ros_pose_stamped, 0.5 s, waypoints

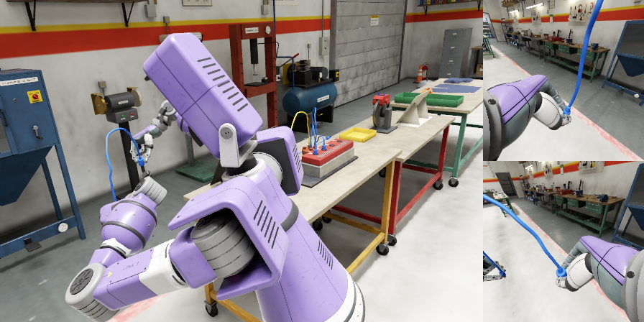R 545 -357 374, -13 57 -81, 98 19 -3, 8, tips 14 31 124, 15 62 125, 7 45 63, -10 38 58. L 501 -101 263, 38 -48 -79, -84 -54 -8, 3, tips 15 -34 124, 16 -57 125, 7 -45 63, -10 -38 58. Base. Camera -151 680 791, 27 -90 -35, -96 -26 -7
right_pose: {position: {x: 0.5452, y: -0.3572, z: 0.3740}, orientation: {x: -0.610, y: -0.730, z: -0.188, w: 0.246}}
right_gripper: {position: 0.0078}
right_thumb: {thumb_x: 0.0139, thumb_y: 0.0309, thumb_z: 0.1243}
right_index: {index_x: 0.0153, index_y: 0.0623, index_z: 0.1251}
right_middle: {middle_x: 0.0068, middle_y: 0.0451, middle_z: 0.0631}
right_ring: {ring_x: -0.0099, ring_y: 0.0377, ring_z: 0.0585}
left_pose: {position: {x: 0.5007, y: -0.1014, z: 0.2629}, orientation: {x: 0.823, y: -0.467, z: 0.300, w: 0.119}}
left_gripper: {position: 0.0027}
left_thumb: {thumb_x: 0.0150, thumb_y: -0.0336, thumb_z: 0.1238}
left_index: {index_x: 0.0162, index_y: -0.0570, index_z: 0.1252}
left_middle: {middle_x: 0.0066, middle_y: -0.0455, middle_z: 0.0628}
left_ring: {ring_x: -0.0099, ring_y: -0.0377, ring_z: 0.0583}
base: {forward: 0.0000, left: 0.0000, turn_left: 0.000}

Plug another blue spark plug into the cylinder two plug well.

right_pose: {position: {x: 0.5469, y: -0.3569, z: 0.3733}, orientation: {x: -0.609, y: -0.730, z: -0.187, w: 0.247}}
right_gripper: {position: 0.0000}
right_thumb: {thumb_x: 0.0148, thumb_y: 0.0402, thumb_z: 0.1221}
right_index: {index_x: 0.0164, index_y: 0.0536, index_z: 0.1225}
right_middle: {middle_x: 0.0067, middle_y: 0.0452, middle_z: 0.0631}
right_ring: {ring_x: -0.0099, ring_y: 0.0376, ring_z: 0.0584}
left_pose: {position: {x: 0.5023, y: -0.1012, z: 0.2622}, orientation: {x: 0.824, y: -0.467, z: 0.299, w: 0.120}}
left_gripper: {position: 0.0000}
left_thumb: {thumb_x: 0.0173, thumb_y: -0.0533, thumb_z: 0.1164}
left_index: {index_x: 0.0191, index_y: -0.0374, index_z: 0.1165}
left_middle: {middle_x: 0.0066, middle_y: -0.0454, middle_z: 0.0627}
left_ring: {ring_x: -0.0099, ring_y: -0.0377, ring_z: 0.0582}
base: {forward: 0.1190, left: 0.0004, turn_left: -0.109}
